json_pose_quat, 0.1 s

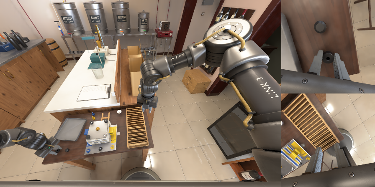R 464 -37 1121, 0 0 -100, -26 -97 0, 30. L 307 607 835, 0 0 -100, -93 37 0, 25. Base. Head 0 46. Camera 131 0 1617, 70 0 -72, 0 -100 0
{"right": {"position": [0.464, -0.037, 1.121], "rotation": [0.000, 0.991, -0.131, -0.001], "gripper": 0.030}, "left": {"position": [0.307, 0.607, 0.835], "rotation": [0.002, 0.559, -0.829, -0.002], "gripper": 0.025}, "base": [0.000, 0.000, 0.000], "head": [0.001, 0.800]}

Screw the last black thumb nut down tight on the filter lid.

{"right": {"position": [0.465, -0.037, 1.121]}, "left": {"position": [0.308, 0.607, 0.841], "gripper": 0.000}, "head": [0.000, 0.800]}
